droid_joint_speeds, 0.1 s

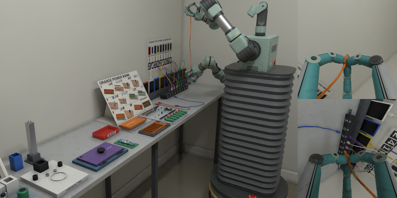R joints 43 5 -59 117 65 -164 145, 527 -37 186, 75 -19 -64, 59 -25 77, 7, tips 0 -9 131, 12 6 132, -11 5 132. L joints 139 4 -114 111 61 -119 -21, 557 -32 702, 91 0 42, -42 0 91, 9, tips 0 6 132, 14 -8 133, -14 -8 132. Torso joints 384. Base. Camera -401 1960 679, 52 -80 -29, -84 -54 0

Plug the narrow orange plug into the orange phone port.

[0.00, 0.00, 0.00, 0.00, 0.00, 0.00, 0.00, 0.97, 0.000, 0.000, 0.000, 0.000, 0.000, 0.000, -0.001, 0.004, 0.011, 0.00, 0.00, 0.00, 0.00, 0.00, 0.00, 0.00, 1.00, 0.000, 0.005, 0.010, 0.000, 0.000, 0.000, -0.010, -0.010, 0.010, 0.000, 0.000, 0.000, 0.00]
